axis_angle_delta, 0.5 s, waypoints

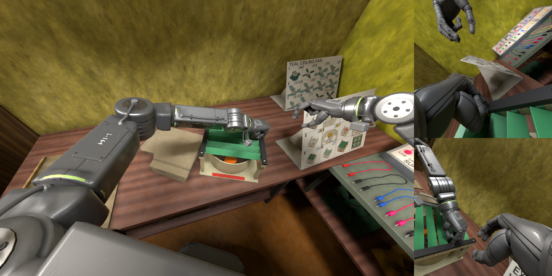R 554 -195 1092, 13 31 -94, 68 66 31, 25, tips 13 20 104, 20 58 105, 6 58 105, -9 34 55, -18 33 50. L 576 -106 957, 19 -28 -94, -54 77 -34, 0, tips 18 -37 67, 14 -42 105, 5 -37 63, -8 -34 55, -19 -32 50. Base. Head 14 49. Camera 123 20 1417, 64 16 -75, 25 -97 0

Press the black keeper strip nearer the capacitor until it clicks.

right position: 0.4 -0.2 -0.2; rotation: 0.37 0.93 0.01 0.2; gripper: 2.6; thumb: 0.0 0.0 0.0; index: 0.0 0.0 0.0; middle: 0.0 0.0 0.0; ring: 0.0 0.0 0.0; little: -0.1 0.0 -0.1
left position: 0.2 0.0 0.5; rotation: 0.79 0.61 0.00 1.0; thumb: 0.1 -0.1 0.1; index: 0.1 0.5 -0.2; middle: 0.0 0.0 0.0; ring: 0.0 0.0 0.0; little: 0.0 0.0 0.0
base: 0.0 0.0 0.0
head: -0.1 0.0
